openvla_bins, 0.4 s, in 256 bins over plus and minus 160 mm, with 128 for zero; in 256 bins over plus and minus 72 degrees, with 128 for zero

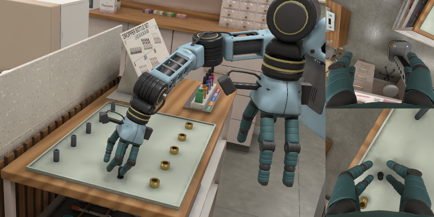R -124 144 1077, -42 87 25, -28 -39 88, 28, tips 18 -22 131, 19 22 131, -19 23 131, -19 -23 131. L 160 73 657, -10 92 38, -6 -38 92, 112, tips 19 66 131, 19 -66 131, -19 -66 131, -19 66 131. Base. Camera 1459, 10 -92 -38

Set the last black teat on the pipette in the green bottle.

127 132 130 128 128 128 65 128 128 128 128 128 128 128 128 128 128 128 128 128 128 128 128 128 128 255 128 128 128 128 128 128 128 128 128 128 128 128 128 128 128
